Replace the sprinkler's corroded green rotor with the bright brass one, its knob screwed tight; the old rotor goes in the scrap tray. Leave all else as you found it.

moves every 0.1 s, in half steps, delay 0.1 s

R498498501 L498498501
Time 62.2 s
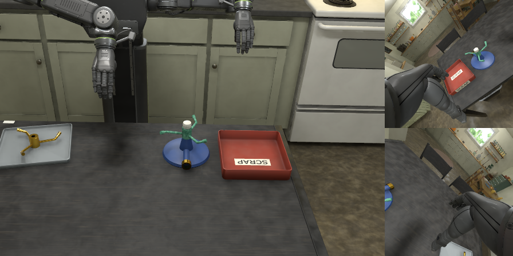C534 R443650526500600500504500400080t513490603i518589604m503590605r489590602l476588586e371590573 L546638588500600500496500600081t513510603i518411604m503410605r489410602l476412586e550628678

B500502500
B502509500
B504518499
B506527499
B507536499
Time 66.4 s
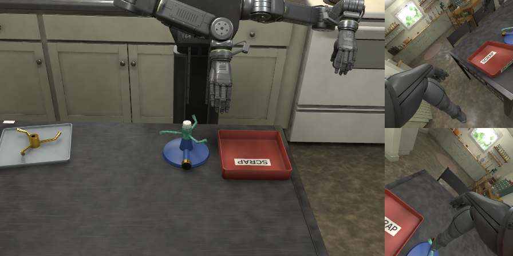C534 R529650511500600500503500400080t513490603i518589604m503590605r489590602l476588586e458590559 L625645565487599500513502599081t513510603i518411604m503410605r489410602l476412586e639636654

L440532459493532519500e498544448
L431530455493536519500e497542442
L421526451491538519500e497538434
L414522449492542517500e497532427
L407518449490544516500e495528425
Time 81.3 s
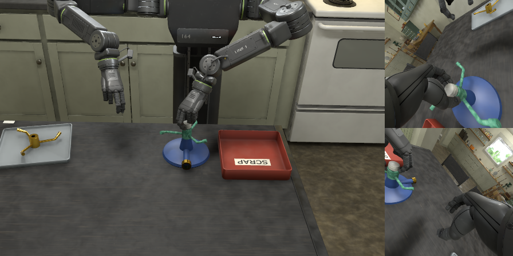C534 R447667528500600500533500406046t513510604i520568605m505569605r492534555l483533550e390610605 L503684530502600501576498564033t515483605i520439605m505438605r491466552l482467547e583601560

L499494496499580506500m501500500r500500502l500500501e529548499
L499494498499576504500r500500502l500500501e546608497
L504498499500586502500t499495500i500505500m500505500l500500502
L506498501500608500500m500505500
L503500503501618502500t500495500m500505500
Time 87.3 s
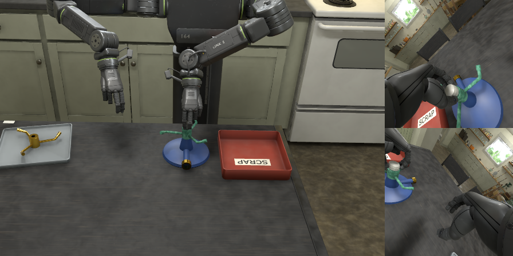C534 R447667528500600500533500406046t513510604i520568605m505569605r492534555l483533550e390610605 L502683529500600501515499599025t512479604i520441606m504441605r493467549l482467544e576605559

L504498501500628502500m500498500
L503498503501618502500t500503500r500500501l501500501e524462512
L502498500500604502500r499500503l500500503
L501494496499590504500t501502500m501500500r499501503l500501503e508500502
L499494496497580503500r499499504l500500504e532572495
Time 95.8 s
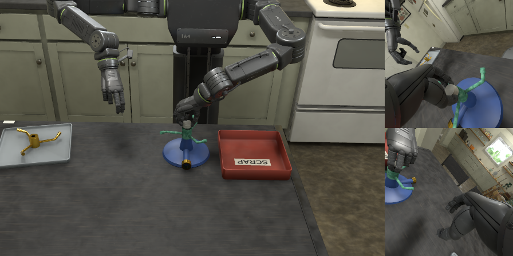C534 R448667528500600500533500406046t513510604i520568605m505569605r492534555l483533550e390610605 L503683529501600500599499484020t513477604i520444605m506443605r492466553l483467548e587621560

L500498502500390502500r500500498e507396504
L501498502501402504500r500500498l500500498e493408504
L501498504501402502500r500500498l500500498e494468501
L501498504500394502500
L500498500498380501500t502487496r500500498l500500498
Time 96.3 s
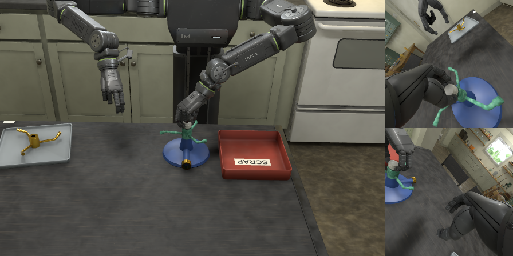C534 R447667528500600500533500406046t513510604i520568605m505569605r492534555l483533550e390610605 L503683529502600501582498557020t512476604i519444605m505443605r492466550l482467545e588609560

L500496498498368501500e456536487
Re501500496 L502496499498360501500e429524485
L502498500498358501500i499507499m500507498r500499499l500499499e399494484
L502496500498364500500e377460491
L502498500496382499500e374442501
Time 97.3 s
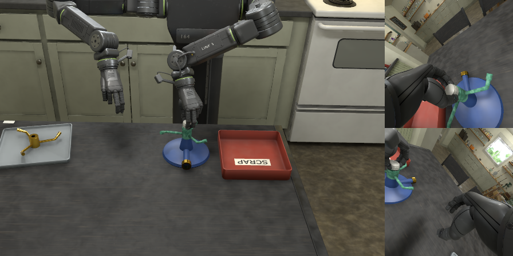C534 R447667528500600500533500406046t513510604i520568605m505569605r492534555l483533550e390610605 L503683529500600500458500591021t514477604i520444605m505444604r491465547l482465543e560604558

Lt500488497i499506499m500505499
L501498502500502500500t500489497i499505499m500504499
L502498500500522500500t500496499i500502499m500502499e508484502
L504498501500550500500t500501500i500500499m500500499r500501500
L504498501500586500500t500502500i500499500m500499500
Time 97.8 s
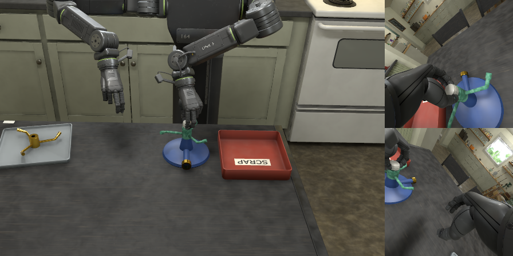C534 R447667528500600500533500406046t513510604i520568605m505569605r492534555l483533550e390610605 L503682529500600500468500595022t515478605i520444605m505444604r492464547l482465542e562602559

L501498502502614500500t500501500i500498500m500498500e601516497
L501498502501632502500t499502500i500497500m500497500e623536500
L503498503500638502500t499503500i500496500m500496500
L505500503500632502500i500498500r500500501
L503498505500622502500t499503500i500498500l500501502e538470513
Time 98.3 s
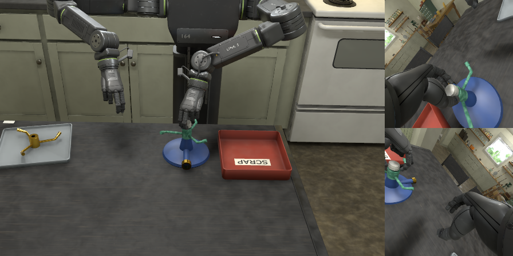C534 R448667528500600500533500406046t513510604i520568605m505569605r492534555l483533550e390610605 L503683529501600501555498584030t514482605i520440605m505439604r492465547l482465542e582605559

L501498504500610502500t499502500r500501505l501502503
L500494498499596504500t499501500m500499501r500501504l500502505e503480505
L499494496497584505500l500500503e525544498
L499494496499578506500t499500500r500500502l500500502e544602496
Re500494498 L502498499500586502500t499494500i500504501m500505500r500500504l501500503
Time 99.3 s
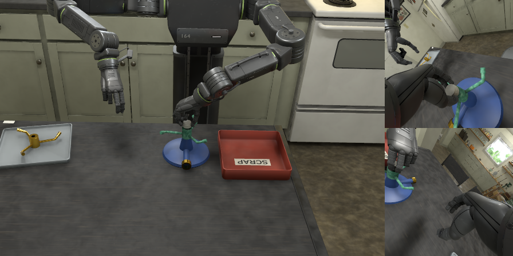C534 R447667528500600500533500406046t513510604i520568605m505569605r492534555l483533550e390609605 L503682529500600501590500457023t513479605i520444605m505443605r492466555l482467550e581626559

L501498502498452500500t501485495i499506498m500506498
L502498500497402497500t500484495i499506498m500506498l501500498e557448509
L502498500498382500500m500507498r500500498l501500498
L501498502500386502500t500486496r500500498e518398504
L501498502499400504500i499507499r500500498l500500498e493402503
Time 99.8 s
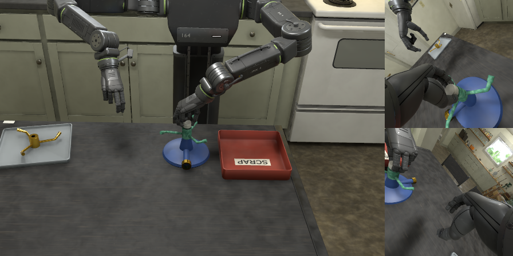C534 R447667528500600500533500406046t513510604i520568605m505569605r492534555l483533550e390609605 L503683529502600500599498514020t514477604i520444605m505444605r492466551l483467546e589615560

L501498504501404502500r500500498l500500498e495446503
L501498504502396500500e500504500
L501498502500384502500r500500498l500499498
L502498500498372501500
L502498499496364501500t503487496m500509497r500499498e434524484
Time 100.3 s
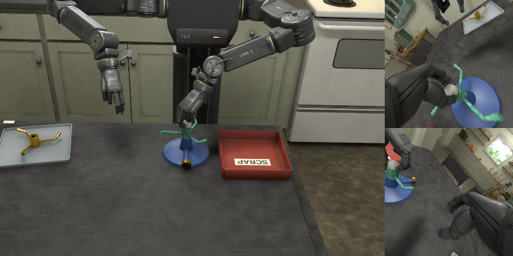C534 R447667528500600500533500406046t513510604i520568605m505569605r492534555l483533550e390610605 L503682529501600501560498580020t512476604i520445605m505443605r492466549l482466544e587612560

L502498500498358501500e403502483
L502498500498360500500e375462489
L501498502498376500500e371446498
L503498503499404498500t502489497i499505498m499506498r500499500l500499500e389442507
L503498503499462498500t501496499i500501499m500502499l500499500e438448510
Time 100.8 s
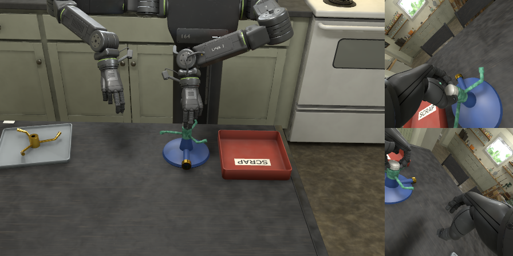C534 R447667528500600500533500406046t513510604i520568605m505569605r492534555l483533550e390610605 L502682529499600500472500596020t513477604i520445605m505444605r492465547l482466543e565606558

L503498503500522498500t500501500i500499500m500499500r500501500l500501500
L503498503500578498500t500501500i500498500m500498500r500501500l500501500
L503498503500614500500t500502500i500498500m500498500e603522498
L503498503500634500500t499502500i500498500m500497500e625538501
L506498501500638500500t499504500i500495500m500496500r500500501l500500501
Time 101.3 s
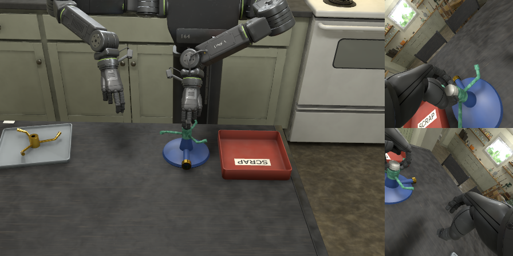C534 R447667528500600500533500406046t513510604i520568605m505569605r492534555l483533550e390609605 L502682529500600501522499598026t513480604i520442605m505441605r492466548l482466543e575604559

L506498501500630500500m500496500r500501502l501501502e571492513
L503500505500618502500m500498500r500501505l501501504
L501498502500606502500
L500494498499594504500e507492504
L499492494499582504500r500500502l500500501e526558496
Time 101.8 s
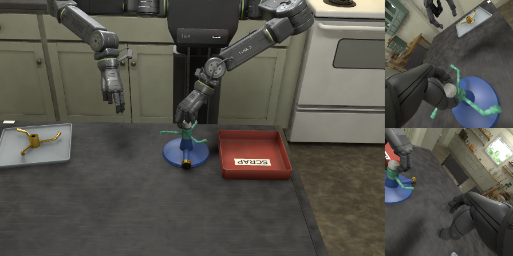C534 R447667528500600500533500406046t513510604i520568605m505569605r492534555l483533550e390610605 L503683529502600501588498547033t513483604i520438605m505437605r492467553l482467547e583600561

L499496498499578504500t500499500r499499503l500500503e544610496
L504500501500590502500t500495500i500504500m500505500
L506500501501612502500
L503498503501618502500t500496500i500504500
L499496506501608504500t500496500i500504500m500504500
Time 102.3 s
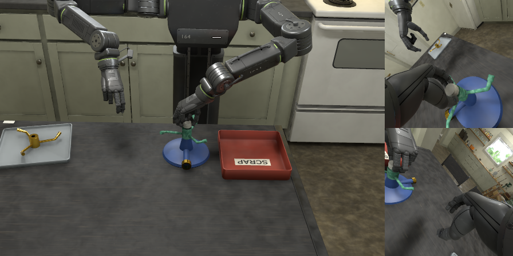C534 R447667528500600500533500406046t513510604i520568605m505569605r492534555l483533550e390610605 L503682528502600500598498479025t513479604i520441605m505442605r491466555l482467550e586622559

L499498506501562504500t500499500i500501500m500501500
L501498504500502502500t500493498i499503499m500503499r500500498l500500499
L501500502498440500500t500487496i499504499m500505498l500500498e538474505
L502500500497396497500t500486496i499505499r500500497l501500498
L501498502498382500500t501486496i500506499m500507498l501500498
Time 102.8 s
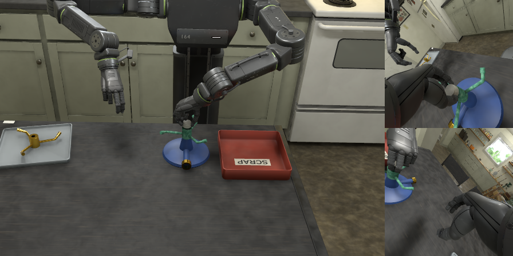C534 R448667528500600500533500406046t513510604i520568605m505569605r492534555l483533550e390610605 L503683529502600500598498482021t513477604i520444605m505444605r491466553l482467548e586622560

L501496502500388502500r500500498l501500498e511396505
L501498502501398504500r500500498e497406505
L503500507501398502500r500500498l500500498e498464501
L501498504501388502500
L501498502500374502500t502487497r500500498l500500498
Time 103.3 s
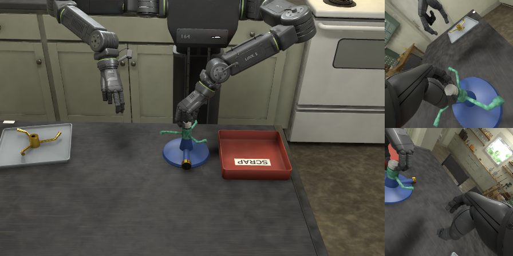C534 R447667528500600500533500406046t513510604i520568605m505569605r492534555l483533550e390609605 L503683529502600502576498565020t511476604i520444605m506443605r492466551l482467546e588609560

L502496500498364501500e454536487
L502496500496358501500e422522484
L500498500496358499500t503488497i498506498m499509497r500499498l500499499e393488485
L502498500498366500500e377462491
L501498502498384500500e376444502
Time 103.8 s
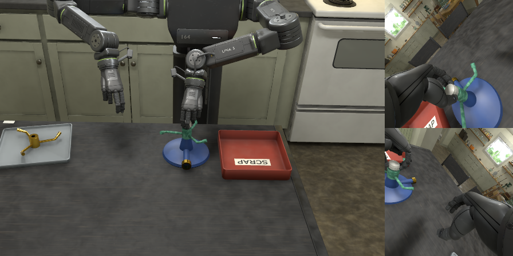C534 R447667528500600500533500406046t513510604i520568605m505569605r492534555l483533550e390610605 L503682529499600501496499600020t514477604i520444605m505444605r492466548l482466544e573610558

L503496503499424498500t501493498i500503499m500504499e406444508
L503496503499486498500t499499500i501500500m501500500r500501501e456448510
L503498503500546498500t499501500i501499500m501499500
L503498503500596500500t499501500i500498500m500498500e576498500
L503498503500624500500t499502500i500498500m500497500l500501500e615534499
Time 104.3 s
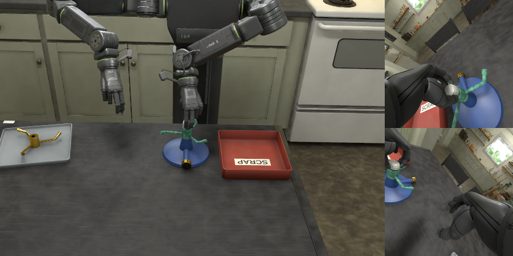C534 R447667528500600500533500406046t513510604i520568605m505569605r492534555l483533550e390609605 L502682529500600500490500600024t514478605i521443605m506442605r492466549l482466544e567601559

L504498501500636500500t499502500i500497500m500497500
L504498501500636500500t500504500i500496500m500496500
L501498502500626502500i500497500m500498500l500500501
L501498504500616502500t500503500r500500503l501500503
L502496500499602504500l501501503
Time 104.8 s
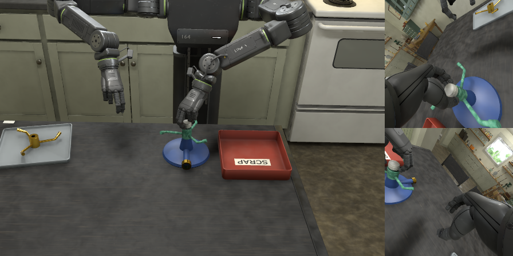C534 R447667528500600500533500406046t513510604i520568605m505569605r492534555l483533550e390610606 L503683530502600501576498566032t513482605i520438605m505438605r492467550l482467545e584602560

L501494496497588503500r500501503l501500504e516518500
L499494494497580503500r500500502e538580497
L500498498500582502500t500496500i499502500m500503500r500499504l500500503e540626495
L504500501501602502500t500495500i499504500m500505500r500499503l500500502
L503498503501618502500m500505500
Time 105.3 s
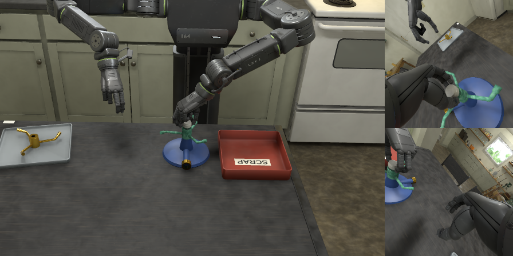C534 R448667528500600500533500406046t513510604i520568605m505569605r492534555l483533550e390609605 L503682529502600500600498507028t513480605i520440605m505440605r492466555l482467550e588616560

L501498504501616504500t499496500i500504500m500505500
L499498504501596504500i500504500m500501500
L501498504501562502500t500497499i500501500m500501499e452516495
Lt500490497i500502499m500503498r500500498l500500498
Lt501484496i499504499m500506498
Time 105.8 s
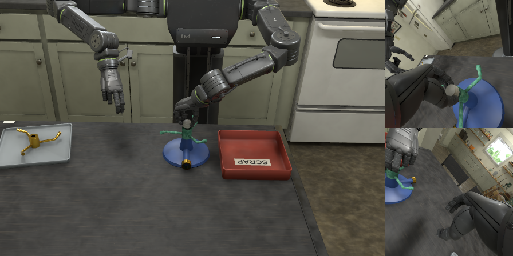C534 R447667528500600500533500406046t513510604i520568605m505569605r492534555l483533550e390610605 L503682529500600501585501447023t513478604i520443605m505443605r492466555l482467550e579626559

Lt500488497m500505499r500500497l501500498
Lt500491498i500502500m500504499l501500498
Li500503499r500500498
L501498502498482500500r500500498l500500498
L501498502498456500500t500489497m500505498r500500498l500500498
L501498502498422500500t501488496r500500498
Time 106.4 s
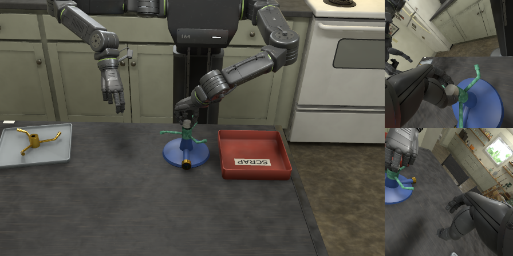C534 R447667528500600500533500406046t513510604i520568605m505569605r492534555l483533550e390610605 L503682529500600500587500451021t513478604i520444605m506444605r492466551l483467546e581625559

L502498500498392500500t501491498i500502500m499504499r500500498l500500498e563444511
L501498502500382500500t501490498r500500498
L501498502500388502500t500489497i499504499m500506498l500499499
L501498504501398504500t500488497i499505499r499499499l500499499e497408505
L501500506501398502500t500487496m500507498e496468501
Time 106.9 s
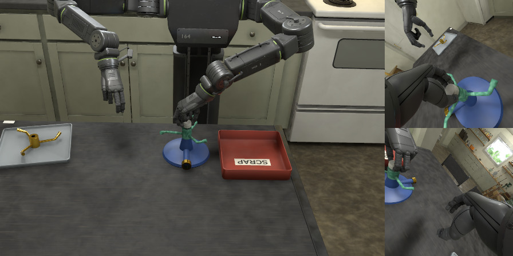C534 R447667528500600500533500406046t513510604i520568605m505569605r492534555l483533550e390610605 L503682529502600499597498524021t514477604i520443605m505443605r492466548l482467544e588609560

L501498504501388502500l500499499
L502498500500374502500r500499499
L500496498497364503500e454534487
L500496500496358501500e428524483
Re501498496 L500498500498356501500e395492485
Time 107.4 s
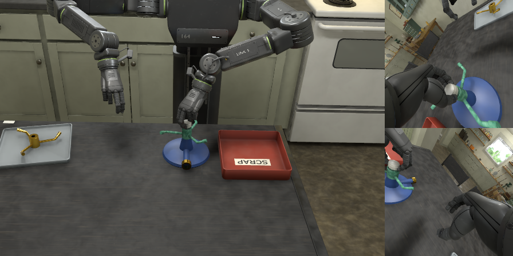C534 R447667528500600500533500406046t513510604i520568605m505569605r492534555l483533550e390610605 L503682529500600501545499589020t513476604i520443605m505443605r492465547l482465543e583613559

L502496500498366500500e372456492
L502498500499384498500e372440503
L504496501499426498500t501493498i499503499m500504498r500499500e406444508
L504496501499486498500t500499500i500501500m500501500r500500499e461452509
L504498501500546498500t500501500i500499500m500499500r500501500
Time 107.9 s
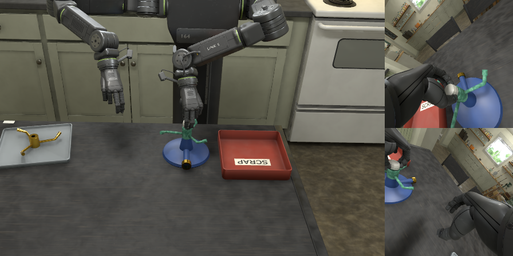C534 R447667528500600500533500406046t513510604i520568605m505569605r492534555l483533550e390610605 L502682529500600500467500594021t513477604i520444605m505443605r492465547l482465543e562603558

L503498503500594500500t500501500i500498500m500498500r500501500e576498500
L503498503502622500500t500501500i500497500m500497500e615534499
L503498503500636500500t499502500i500496500m500496500r500499500
L504498501500636500500t499503500
L503498503500626502500t499503500i500498500r500500501l500500501e554480513
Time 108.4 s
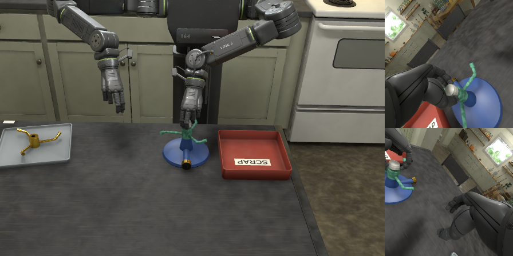C534 R448667528500600500533500406046t513510604i520568605m505569605r492534555l483533550e390610605 L503682529501600501539499592028t513480604i520440605m505439605r492465547l482465543e581604559

L501498504500616502500t500503500r500501503l501502502
L500496500499602504500t500502500i500499500l500501504e503468507
L499494496497590503500r500501505l500501503e520522501
L499492496499582506500e538590495
L502496499499584504500t500497500i500503500m500503500r500500505l501500504e540628495
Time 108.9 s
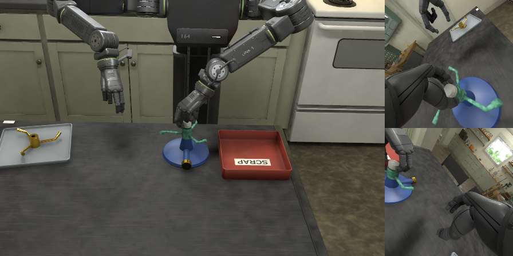C534 R447667528500600500533500406046t513510604i520568605m505569605r492534555l483533550e390610605 L502682529502600500593498537032t513483604i520438605m505438605r492466552l482467547e586605560

L506498501501602502500t500495500i500504500m500505500
L503500503501618502500i500504500
L501498504501616502500t500496500i500504500m500505500l500500501
L499498506501590504500t500499500i500501500m500501500
L501498504500530502500t500494498i499502499m500502499r500500498l500500499e478510497
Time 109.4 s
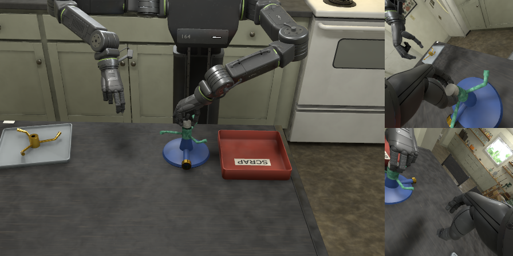C534 R447667528500600500533500406046t513510604i520568605m505569605r492534555l483533550e390610605 L503682529501600500593499464023t513479604i520442605m505443605r492466556l482467550e582625559

L503498503498470500500t500488497i499505499m500504498l500500498
L504498501499416498500i499504499r500500497
L501498502498386500500t501491498l501500498e553428509
L501498502498382501500t502491498i499505499m500505499r500500498l501500498
L501496504499392504500t502490498i499506499m500506499r500500498
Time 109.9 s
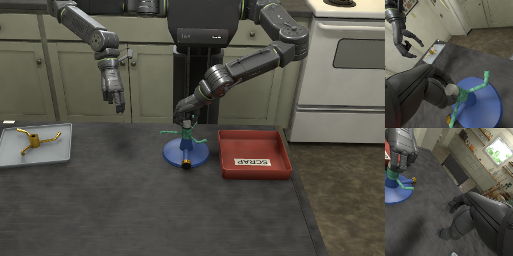C534 R448667528500600500533500406046t513510604i520568605m505569605r492534555l483533550e390609605 L503682529502600500600498501021t512477604i520443605m505444605r492466553l483467548e589615560

L503498507501400504500t502488497i499507498m500506498r500500498l500500498e495438503
L501498506501394502500t502487496r500500498l500500498e500500500
L501498504500382502500r500500498
L501496502498370501500t505488497m500507498r500500498l500500498e474546490
L500496500497362503500i499508498r500499498e436528485
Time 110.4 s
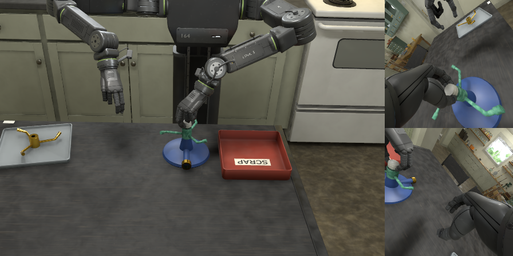C534 R447667528500600500533500406046t513510604i520568605m505569605r492534555l483533550e390609605 L503682529502600501570498572020t511476604i520443605m505443605r492466550l483467545e587612560

L500496500498358501500e403502483
L500496502498358500500e380466488
L500496502499374498500e373446497
L501496502497398497500t503490497i499506499m500505498r499499499l500499500e386442506
L501496502499456498500t501496499i500502499m500502499r500500499e430444510
